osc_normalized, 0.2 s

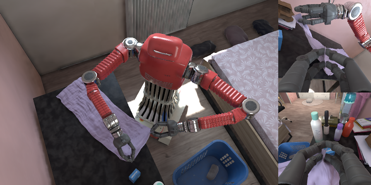R 712 82 972, 42 71 -56, 86 -51 0, 0, tips 19 -2 147, 18 7 148, -18 4 147, -18 -12 148. L 511 127 959, 48 -84 -26, -66 -54 52, 0, tips 18 6 147, 18 -4 148, -18 -3 147, -18 7 147. Camera 992 244 2355, -43 -19 -88, -43 90 2

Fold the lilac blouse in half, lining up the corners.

[0.007, 0.022, 0.288, 0.034, -0.027, -0.053, 1.00, 0.000, 0.000, 0.000, 0.000, 0.000, 0.000, 0.000, 0.000, 0.000, 0.000, 0.000, 0.000, 0.010, 0.025, 0.290, 0.142, -0.119, -0.044, 1.00, 0.000, 0.000, 0.000, 0.000, 0.000, 0.000, 0.000, 0.000, 0.000, 0.000, 0.000, 0.000]
